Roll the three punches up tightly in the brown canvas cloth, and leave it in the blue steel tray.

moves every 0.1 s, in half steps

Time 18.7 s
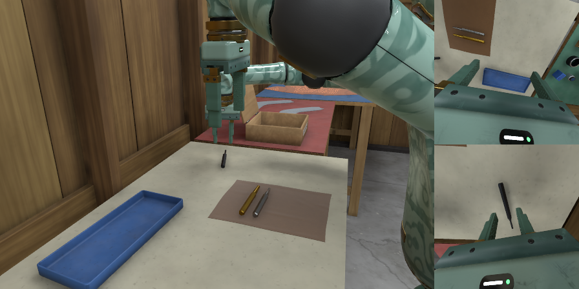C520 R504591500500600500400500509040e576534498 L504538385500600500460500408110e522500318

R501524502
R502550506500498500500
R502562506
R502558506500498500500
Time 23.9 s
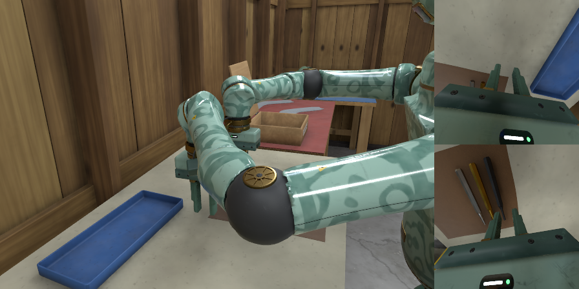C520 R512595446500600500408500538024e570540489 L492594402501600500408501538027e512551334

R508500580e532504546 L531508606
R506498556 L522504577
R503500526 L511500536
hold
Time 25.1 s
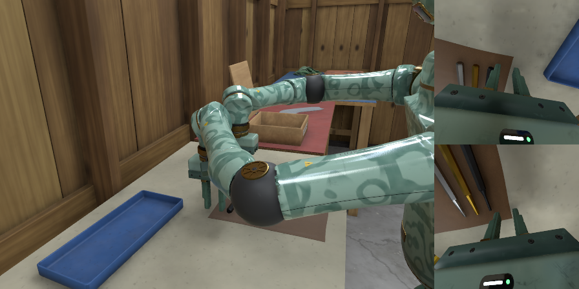C520 R512604457500600500408500538026e574546495 L496604418500600500408500538027e515557348

R500518500 L502518499
R502506499
hold
hold
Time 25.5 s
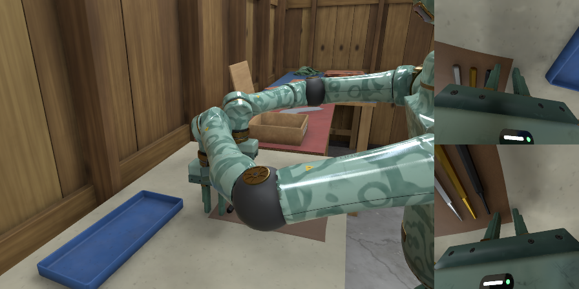C520 R513607457500600500407500538026e574547494 L496606418500600500408500538026e515558348

L502506499
R500504500 L502508499
R498508501 L502510499
R498510501
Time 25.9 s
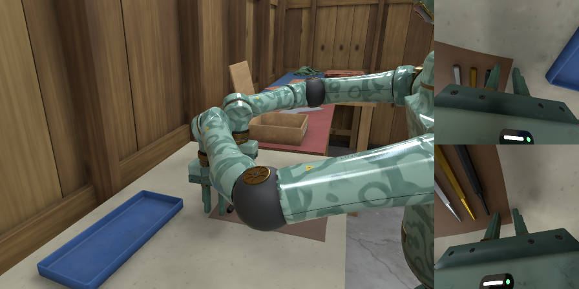C520 R512608457500600500407500538027e574548494 L496606418500600500408500538026e515558348

R500506500 L500508500
R500506500 L500506500
hold
hold
R500506500500500500493 L502506499500500500493
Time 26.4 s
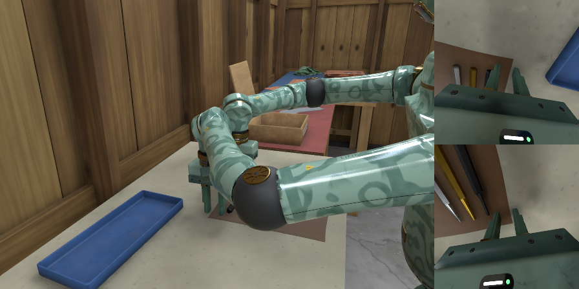C520 R512608457500600500407500538025e574548494 L496606418500600500408500538026e515558349

R502506499
R502504499500500500492 L501506497500500500492
R502504499
R503504501500500500496 L501506497501500502496
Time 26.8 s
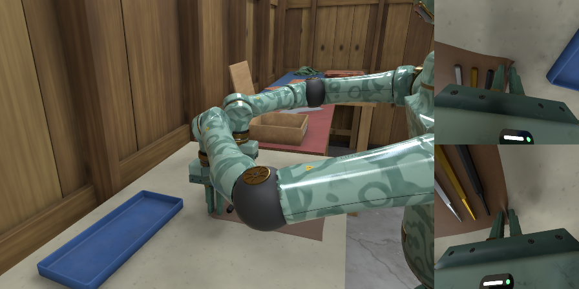C520 R513608457500600500407500538006e574548494 L496606418500600500408500538006e515558348

L503506497
R502504499500500500495 L503506497498500501495
R504504499 L503506497
hold
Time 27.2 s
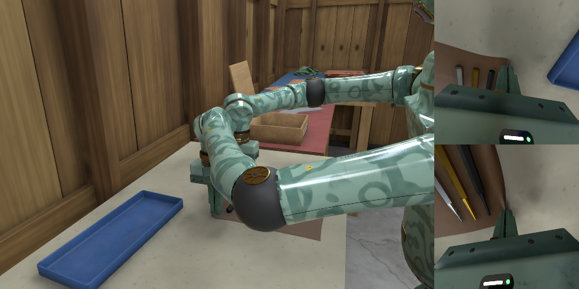C520 R513608457500600500407500538002e574548494 L497606417500600500408500538002e515558348

R504506500 L503506497
hold
hold
R502504499
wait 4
R513490495 L511490494
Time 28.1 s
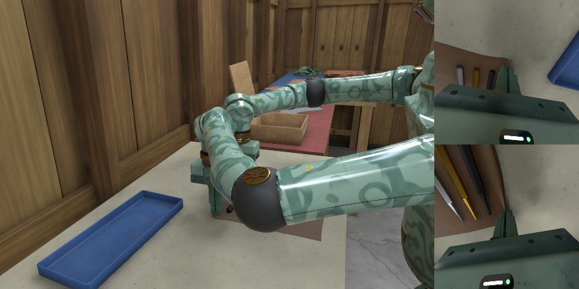C520 R513608457500600500407500538002e574548495 L497606417500600500408500538002e515558348

R526476490 L524476489
R541468483 L539468484
R554474478 L552474479
R559486476 L557484477
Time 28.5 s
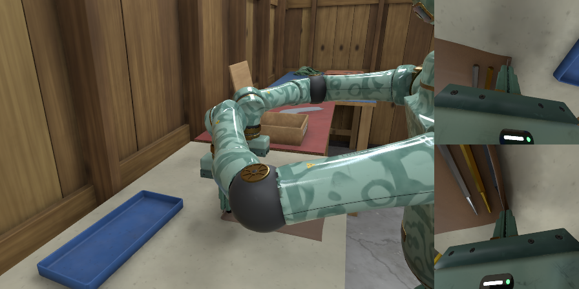C520 R521603453500600500407500538002e577546499 L504601414499600500408499538002e514555343

R561496475 L561492475
R563500475 L563498475
R559500476 L559500476
R545508483 L544506481501500497500
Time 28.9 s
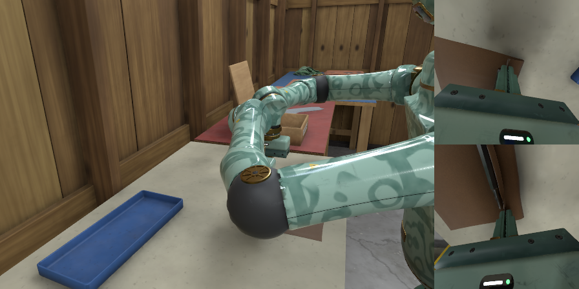C520 R534602448499600500407500538002e581547503 L517601409499600500408499538002e513554338

R530514489 L527512488
R515512494 L515510494
L506504498
hold
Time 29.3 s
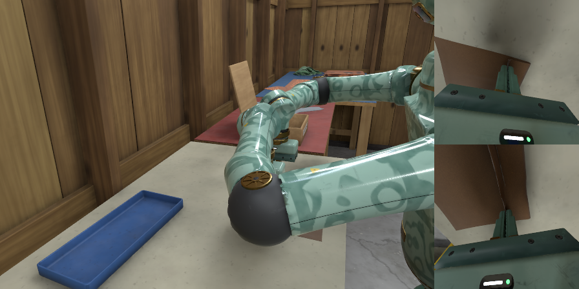C520 R538604447500600499407500538002e582548504 L521602407500600500408500538002e513555336

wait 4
L499500498
hold
L502500499
hold
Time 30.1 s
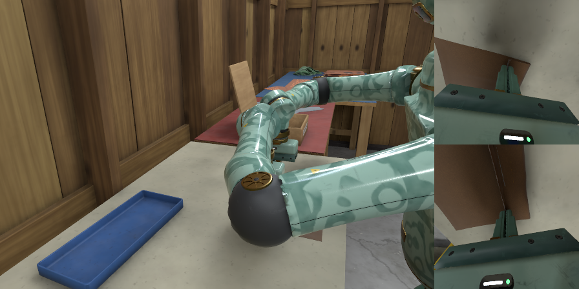C520 R538604447500600499407500538002e582548503 L521603407500600500408500538002e513555336

R500498500502500499514 L502500499498500501515
R500498500502500499512 L500498500500500500512
L500498500
hold
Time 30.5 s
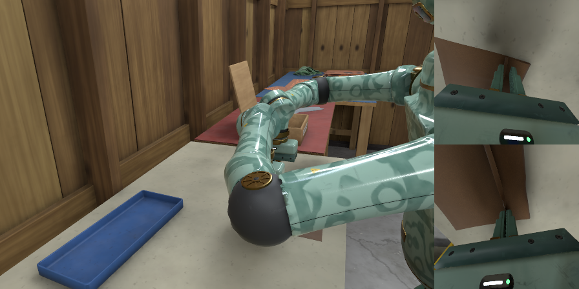C520 R538604447501600500407500538002e582548503 L521602407500600500408500538014e513555336

hold
hold
hold
R502494499 L502494499
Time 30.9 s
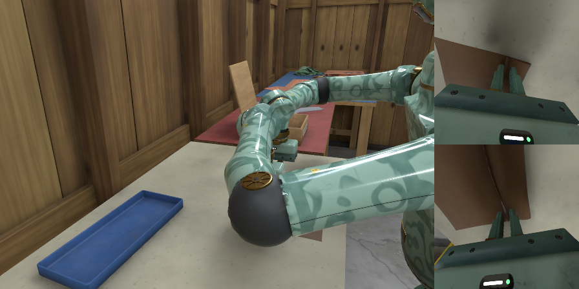C520 R538604447501600500407500538014e582548503 L521603407500600500408500538014e513555336

R504488499 L504488499
R511470496 L511470496
R526456490500500500504e505486507 L526454490500500500504
R557464477 L557462477e495472491
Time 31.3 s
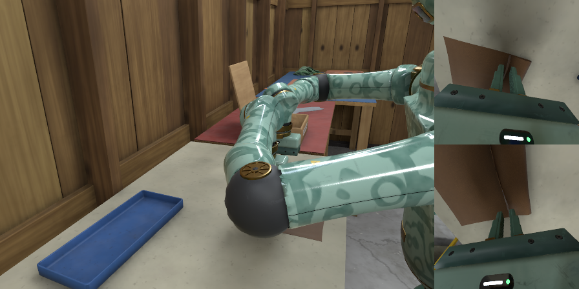C520 R540599446500600500407500538017e582545504 L523597406500600500408500538017e512550335

R585484464500500500505 L587482464500500500505e498486488
R598496459 L600494459e499490492
R600500459500500500504 L600498459500500500504e500488500
R593502463 L593500463e499488509
